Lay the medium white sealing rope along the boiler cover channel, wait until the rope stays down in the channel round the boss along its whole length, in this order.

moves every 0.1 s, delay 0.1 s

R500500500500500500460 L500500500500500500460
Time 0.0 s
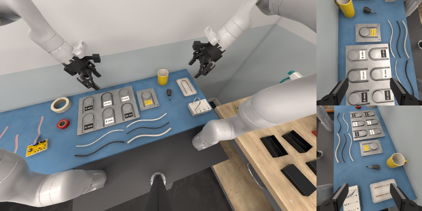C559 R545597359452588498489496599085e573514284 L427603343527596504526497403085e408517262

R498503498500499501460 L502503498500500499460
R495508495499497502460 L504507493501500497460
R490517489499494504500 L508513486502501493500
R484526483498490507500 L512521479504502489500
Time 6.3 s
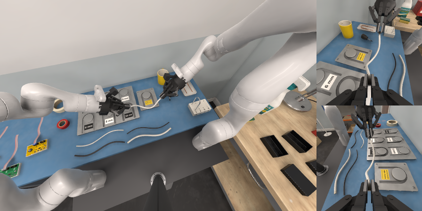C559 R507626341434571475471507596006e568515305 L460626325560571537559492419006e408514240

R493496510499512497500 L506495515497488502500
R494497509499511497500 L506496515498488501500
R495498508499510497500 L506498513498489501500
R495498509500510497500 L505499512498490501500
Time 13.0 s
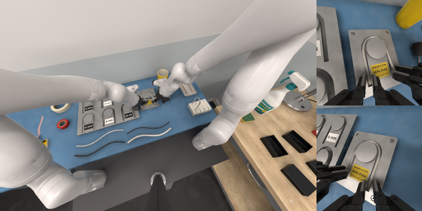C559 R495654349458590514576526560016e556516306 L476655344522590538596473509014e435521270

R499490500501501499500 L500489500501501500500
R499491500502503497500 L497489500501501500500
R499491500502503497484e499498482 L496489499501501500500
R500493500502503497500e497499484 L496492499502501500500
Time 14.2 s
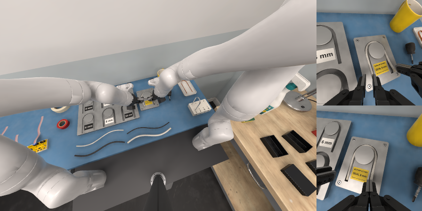C559 R495649349474592528586509551000e553515292 L470647343525587543596472500014e427518263

R498502500503504495500e480505482 L494499498503502500500
R499502500503504495500e484504487 L494499499502502500500
Re490503492 L497499499501502500500
R500500501501501499500 L499499500
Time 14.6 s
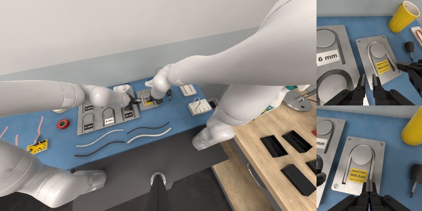C559 R494650349483593533589501545000e544517284 L468646342527585546596473495014e423517262

hold
hold
R500501499
R500505499
R500510499
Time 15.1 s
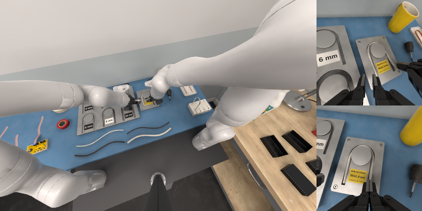C559 R494650349483593533589500545000e542518283 L468647342527585545596473495014e423517262

R500511500
R499508500
R500506500
R500504500
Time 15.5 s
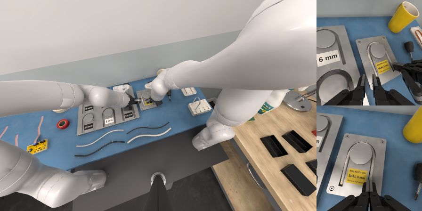C559 R494655349483593534589500545000e538519285 L468647342527585545596473495014e423517262

R500502501
R499501502
R498500502
R499500502
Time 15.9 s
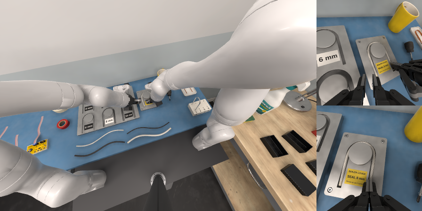C559 R494655350483593533589500545000e538519285 L468647342527585545596473495014e423517262

hold
R501501499
R501501497
R502500497
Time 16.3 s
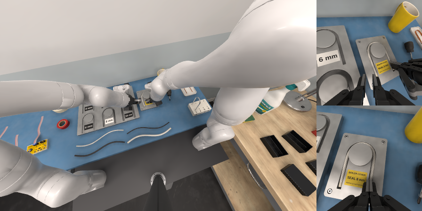C559 R494656350483593534589500545000e538519285 L468647342527585545596473495014e423517262

R502500497
R501501497
hold
hold
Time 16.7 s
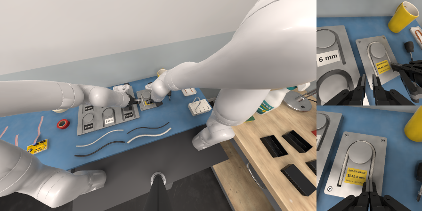C559 R494656349483593534589500545000e538519285 L468647342527585545596473495014e423517262

R500499499
R500497499
R500494500
R500491500
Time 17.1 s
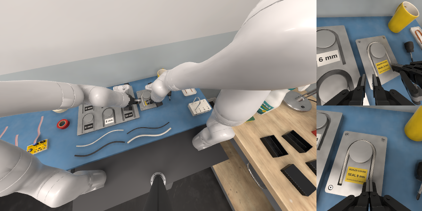C559 R494655348483593533589500545000e540519284 L468647342527585545596473495014e423517262

R501487500
R501485501
R500491501
R500498500500500499500
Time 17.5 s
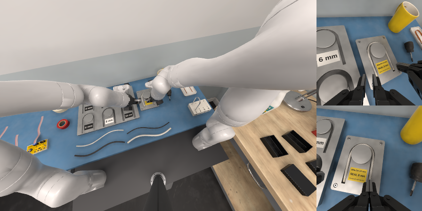C559 R495649348482593533589501545000e545517283 L468647342527585545596473495014e423517262

hold
hold
R503493502500498502540 L500495500500500502540
R507485504500495504540 L500488500500501503540
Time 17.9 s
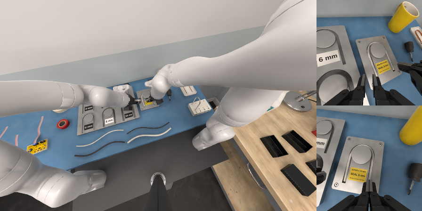C559 R495649349483593533589500545000e545517283 L468647342527585545596473495014e423517262

R514475507500491506540 L499477501500502505540
R519468510501488507540 L494472502500504508540
R523466513502486507540 L492469501502507508540
R522469512502485506534 L485471500502508506540
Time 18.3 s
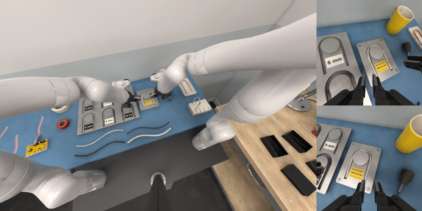C559 R500638352471591531582507556026e569514290 L467638342522587545598480491017e424515254

R520475511502487505500 L485475500503509504532
R517480511502488504500 L485480500503509503500
R514483509502490502500 L486485499503509502500
R511487507502493501500 L489488501503507501500
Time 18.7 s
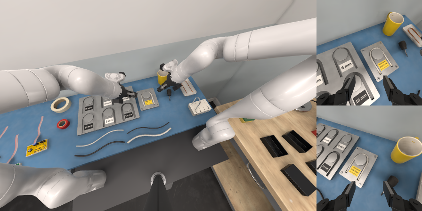C559 R510626357456586526566511574060e604519299 L459626342522586546596489476061e417514243

R507493504502495500500 L492493499501505500500
R503497502501498500500
R500499500
hold
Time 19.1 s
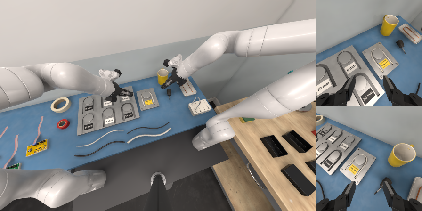C559 R513623359454585525561510579060e609521300 L457623341524585546595489469061e416514241

hold
hold
hold
hold
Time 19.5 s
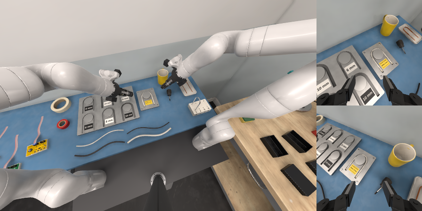C559 R513623359454585525561510578060e609521300 L457623341524585546595489469061e416514241

hold
hold
hold
hold
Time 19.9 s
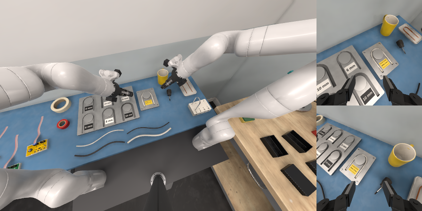C559 R513623359454585525561510578060e609521300 L457623341524585546595489470061e416514241

hold
hold
hold
hold
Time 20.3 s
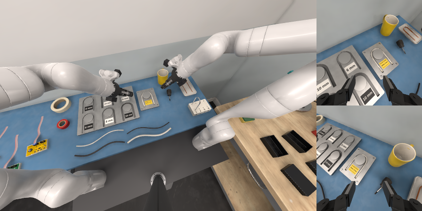C559 R513623359454585525561510578060e609521300 L457623341524585546595489470061e416514241

hold
hold
hold
hold
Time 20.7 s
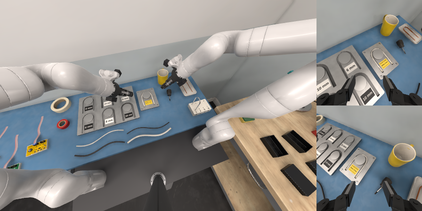C559 R513623359454585525561510578060e609521300 L457623341524585546595489470061e416514241

hold
hold
hold
hold
